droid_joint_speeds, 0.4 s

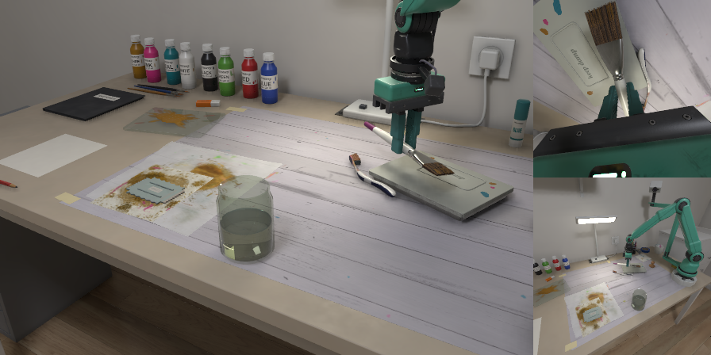R joints 39 28 105 46 -6, 355 -285 73, 1 -1 -100, 55 84 0, 17. Camera 80 557 448, 50 -74 -45, -84 -54 -3

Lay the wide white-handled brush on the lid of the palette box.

[0.18, 0.00, 0.27, -0.26, 0.24, 0.92]
